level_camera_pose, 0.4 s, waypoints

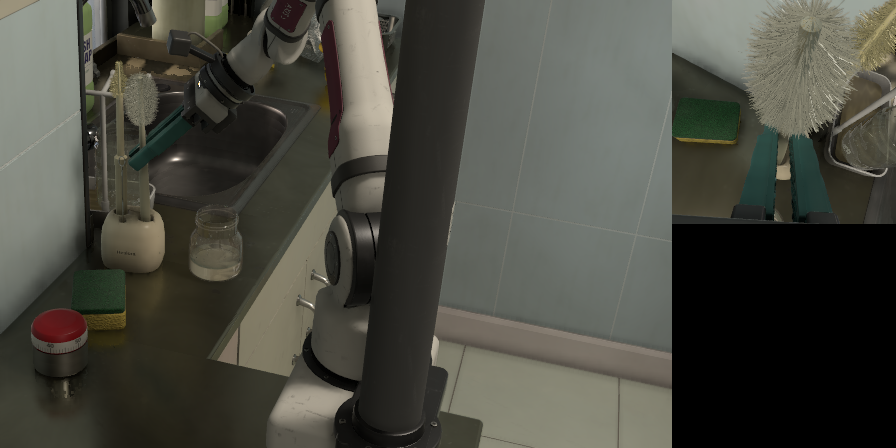R -208 559 1194, -70 71 -2, -14 -11 98, 9. Camera 728, 4 47 88, 100 -8 0
R448640548430571498486489598009

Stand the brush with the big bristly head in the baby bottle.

R454627549430571497485490598008
